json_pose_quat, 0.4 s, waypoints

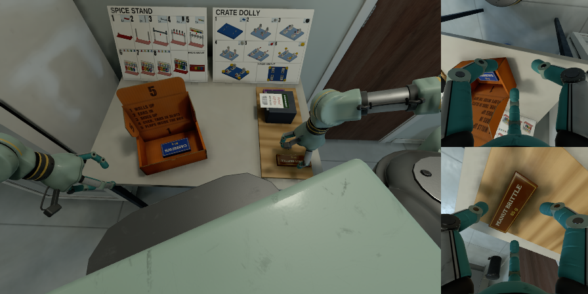R 279 -407 67, 0 0 -100, 90 -43 0, 88, tips 0 -53 147, 45 26 146, -45 26 147. L 400 218 141, 6 -33 -94, -17 93 -34, 60, tips 0 38 147, 33 -19 147, -33 -19 147. Base. Head -23 60. Camera 86 -26 674, 45 -19 -87, -38 -92 0
{"right": {"position": [0.279, -0.407, 0.067], "rotation": [0.001, -0.845, -0.534, 0.001], "gripper": 0.088, "thumb": [0.000, -0.053, 0.147], "index": [0.045, 0.026, 0.146], "middle": [-0.045, 0.026, 0.147]}, "left": {"position": [0.400, 0.218, 0.141], "rotation": [0.014, -0.088, 0.981, -0.172], "gripper": 0.060, "thumb": [0.000, 0.038, 0.147], "index": [0.033, -0.019, 0.147], "middle": [-0.033, -0.019, 0.147]}, "base": [0.000, 0.000, 0.000], "head": [-0.394, 1.052]}

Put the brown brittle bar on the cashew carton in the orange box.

{"right": {"position": [0.278, -0.407, 0.027], "rotation": [0.000, -0.845, -0.534, 0.000], "gripper": 0.092, "thumb": [0.000, -0.054, 0.146], "index": [0.046, 0.027, 0.146], "middle": [-0.047, 0.027, 0.146]}, "left": {"gripper": 0.061, "middle": [-0.033, -0.020, 0.147]}, "head": [-0.392, 1.052]}
